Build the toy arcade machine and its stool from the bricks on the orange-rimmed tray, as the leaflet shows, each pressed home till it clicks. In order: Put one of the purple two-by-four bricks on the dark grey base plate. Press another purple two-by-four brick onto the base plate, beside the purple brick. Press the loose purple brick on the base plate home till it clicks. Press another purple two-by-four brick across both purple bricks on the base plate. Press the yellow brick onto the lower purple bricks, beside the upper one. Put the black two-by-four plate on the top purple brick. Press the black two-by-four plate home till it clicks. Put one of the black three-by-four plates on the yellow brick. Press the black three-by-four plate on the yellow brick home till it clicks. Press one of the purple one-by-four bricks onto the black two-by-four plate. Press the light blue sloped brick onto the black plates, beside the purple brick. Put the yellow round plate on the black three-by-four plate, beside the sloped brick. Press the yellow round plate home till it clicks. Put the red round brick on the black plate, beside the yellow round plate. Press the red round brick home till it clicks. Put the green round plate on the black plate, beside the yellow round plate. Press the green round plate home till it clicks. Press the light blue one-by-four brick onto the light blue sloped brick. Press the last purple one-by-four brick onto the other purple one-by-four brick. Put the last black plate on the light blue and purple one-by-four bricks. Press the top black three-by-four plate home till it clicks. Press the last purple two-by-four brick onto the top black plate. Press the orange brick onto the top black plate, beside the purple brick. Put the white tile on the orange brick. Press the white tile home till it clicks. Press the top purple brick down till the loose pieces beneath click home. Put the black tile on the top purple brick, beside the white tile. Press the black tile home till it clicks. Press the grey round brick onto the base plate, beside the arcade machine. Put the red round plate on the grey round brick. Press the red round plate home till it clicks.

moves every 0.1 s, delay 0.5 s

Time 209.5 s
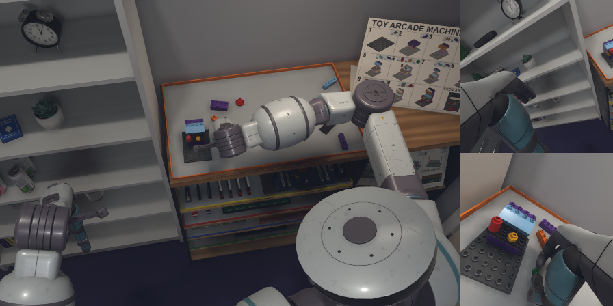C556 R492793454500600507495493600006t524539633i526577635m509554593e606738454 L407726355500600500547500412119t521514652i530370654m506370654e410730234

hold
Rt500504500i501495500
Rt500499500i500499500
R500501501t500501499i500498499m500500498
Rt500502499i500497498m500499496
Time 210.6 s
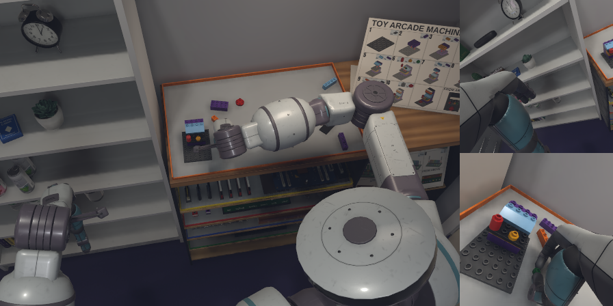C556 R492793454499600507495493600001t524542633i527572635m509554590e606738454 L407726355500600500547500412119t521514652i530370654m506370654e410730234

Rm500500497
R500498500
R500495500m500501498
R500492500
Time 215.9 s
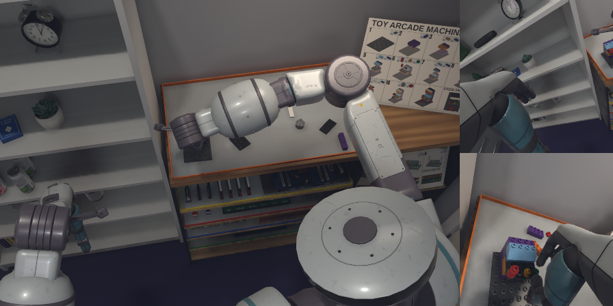C556 R478778452502600506538493592009t525537633i526579635m509554592e576700442 L407726355500600500547500412119t521514652i530370654m506370654e410730234

R497501495493500503500e504502502
R498501495494500502500e502501501
R498500497
R499502499498500501500
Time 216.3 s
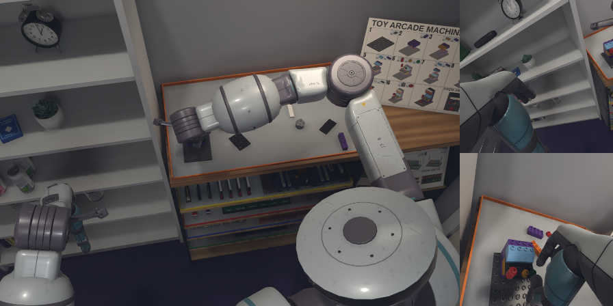C556 R477774450500600499538501592009t525537633i526579635m509554593e578701443 L408726355500600500547500412119t521514652i530370654m506370654e410730234

R499505500
R500507500
R500507500
R500508500i500500501
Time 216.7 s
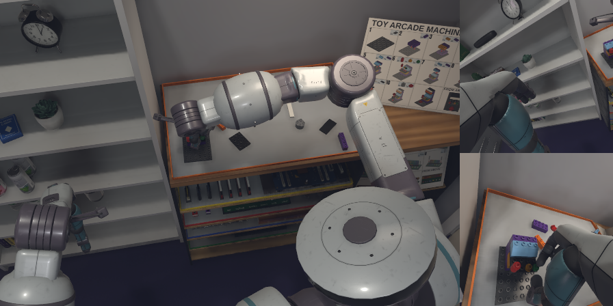C556 R475775448497599490538510592009t525537633i526579635m509554593e580701444 L407726355500600500547500412119t521514652i530370654m506370654e410730234

R500510500
R500511499i499501503
R499511499i499502504
Ri499503505
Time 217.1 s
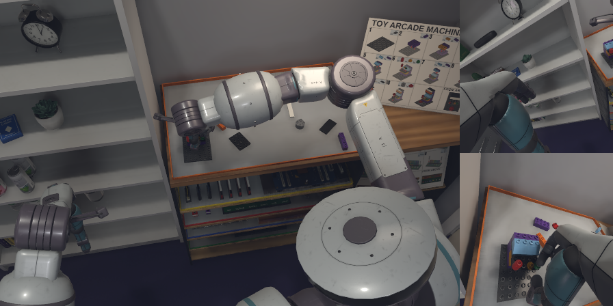C556 R475776448496599489538512592009t525537633i526578634m509554593e580703444 L408726355500600500547500412119t521514652i530370654m506370654e410730234

R499506498i499504505
R499502498i499505506
R499502499
R499503499i499505504
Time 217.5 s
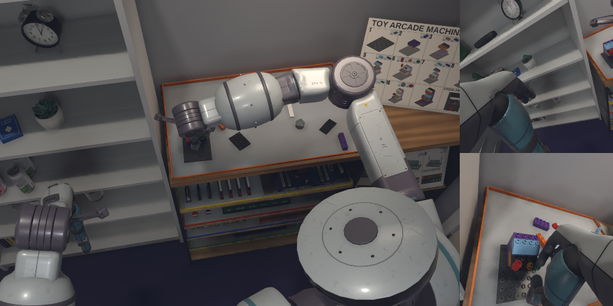C556 R475777448495599490538511592007t525537633i527576632m509554593e580703444 L408725355500600500547500412119t521514652i530370654m506370654e410730234

hold
Ri499504503
hold
R500505501
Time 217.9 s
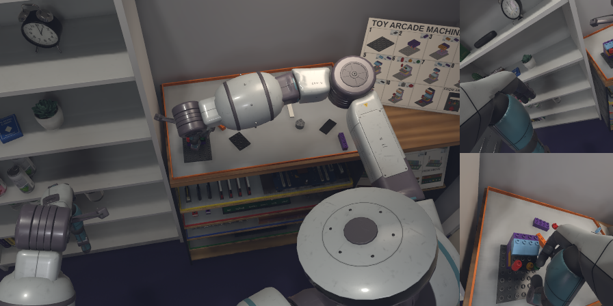C556 R475776448495599490538511592008t525538633i526578635m509554593e580703444 L408726355500600500547500412119t521514652i530370654m506370654e410730234

R500506501i499504502
R500506502
R500506502
hold
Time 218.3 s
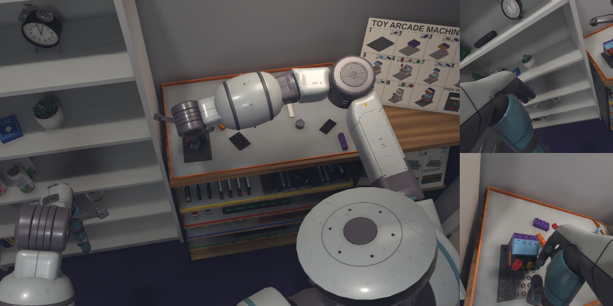C556 R475776448496599490538511592009t525537633i526579636m509554593e580703444 L408725355500600500547500412119t521514652i530370654m506370654e410730234

R500506502
hold
hold
Ri499505503
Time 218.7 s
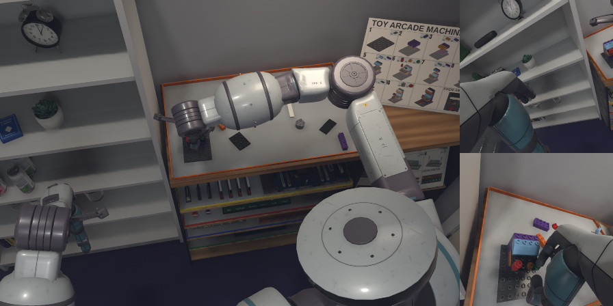C556 R475776448496599490538511592008t525537633i526578635m509554593e580703444 L408725355500600500547500412119t521514652i530370654m506370654e410730234

hold
hold
R499500501i499506503
R500498501
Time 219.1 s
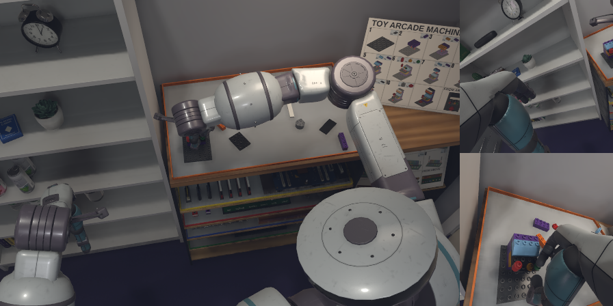C556 R475776448496599490538511592008t525537633i526578635m509554593e580703444 L408725355500600500547500412119t521514652i530370654m506370654e410730234

R500494500i499504502
R500488500i500497498
R500483499i501496498
R500484500i501496498
R500490500
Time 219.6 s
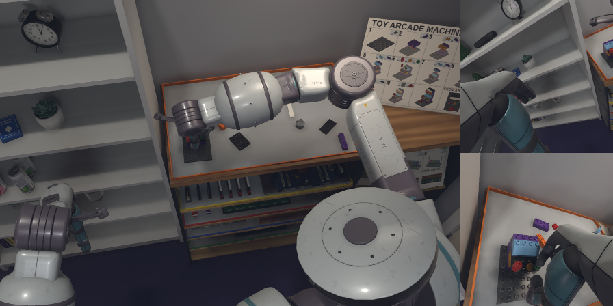C556 R475775448496599490538511592010t525537633i525582637m509554593e580703444 L408726355500600500547500412119t521514652i530370654m506370654e410730234

hold
hold
hold
hold
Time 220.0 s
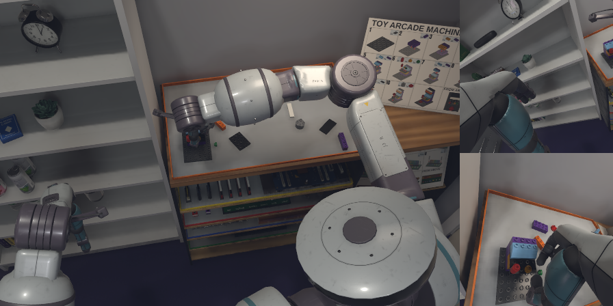C556 R475771448496599489538512592010t525537633i526580636m509554593e580701444 L408725355500600500547500412119t521514652i530370654m506370654e410730234

R504501497501498502500t499501500i500498500
R508502494502496504500t499500499i500498499
R514504492504494507500t500502499i501496499m500500496e526497506
R519505490506492509500t500501500i500499500m499500500
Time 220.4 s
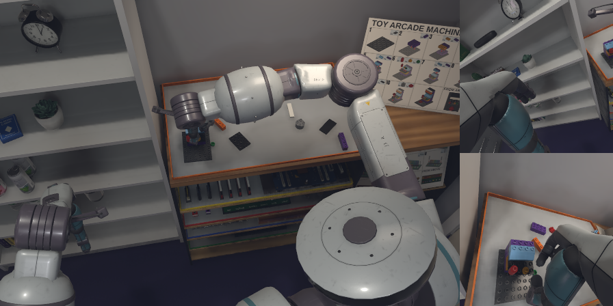C556 R475769448496599489538512592009t525537633i526579636m509554593e581701444 L407726355500600500547500412119t521514652i530370654m506370654e410730234

R521506491507490512500i500499500
R520506493506489514500i500501500m500500502
R518507498505489514500i500501500
R515508502505488514500
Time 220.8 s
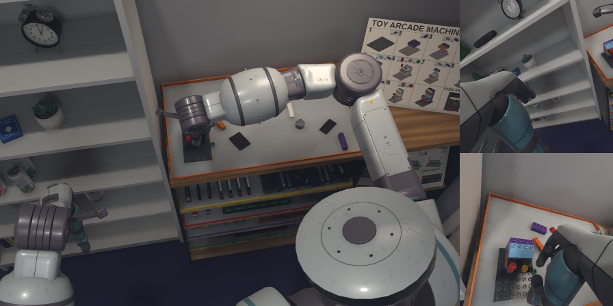C556 R477770447491599492533511594007t524538633i526577635m509554592e586700445 L407726355500600500547500412119t521514652i530370654m506370654e410730234

R512508507505488515500
R510508511504488515500e548521506
R507508516503488515500e547522504
R504507519502488514500
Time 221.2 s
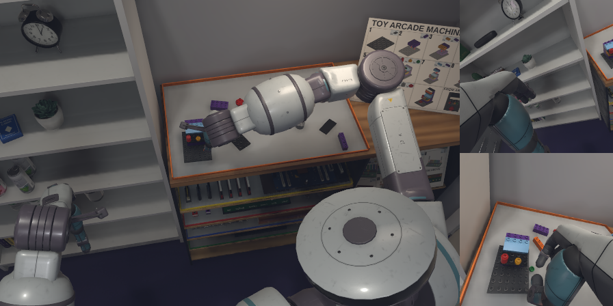C556 R485772444475597499517506598006t524539633i527577635m508554592e603703448 L408726355500600500547500412119t521514652i530370654m506370654e410730234

R502507518502490512500
R501505517501492510500
R500504513501495507500
R500503510500497505500
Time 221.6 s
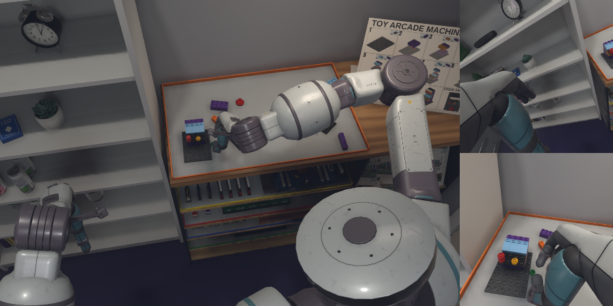C556 R488775448456590499500501600006t524539633i527577635m509554592e622710451 L408726355500600500547500412119t521514652i530370654m506370654e410730234

R499502505500498503500
hold
hold
hold
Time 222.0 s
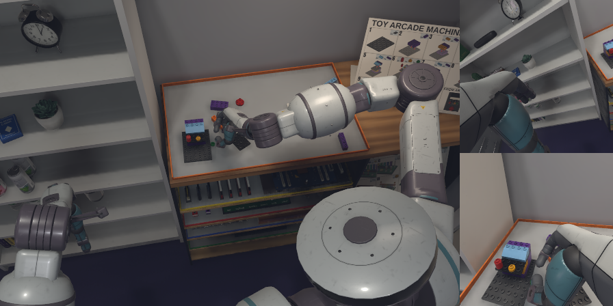C556 R488776454445584496488498599006t524539633i527577635m509554592e634718451 L408726355500600500547500412119t521514652i530370654m506370654e410730234

R497506500i500501500
R494513499
R493520499500500501500e492510503
R494522499e491510502
R497521500e495511502
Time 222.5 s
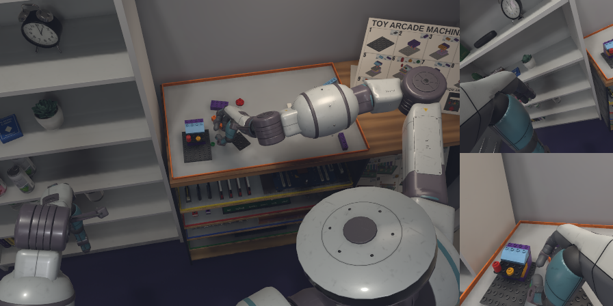C556 R488777455443582495487497599006t524539633i527577635m509554592e635720451 L407726355500600500547500412119t521514652i530370654m506370654e410730234

R498517500e495509501
R501519499
R499511500
R500511500
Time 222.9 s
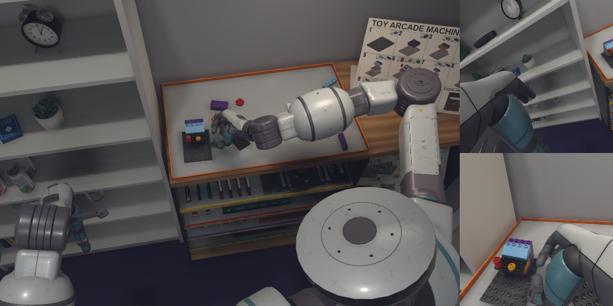C556 R485784455443582494487497599007t524539633i527578635m509554593e633724452 L407726355500600500547500412119t521514652i530370654m506370654e410730234

R500506500
R500503500
hold
hold
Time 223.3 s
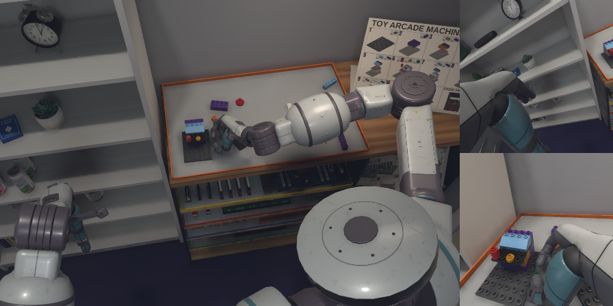C556 R485790455443582494487497599007t524539633i527578635m509554593e632727452 L407726355500600500547500412119t521514652i530370654m506370654e410730234

Rt500502500i500498500
Rt500505500i500495500
hold
Ri500495500
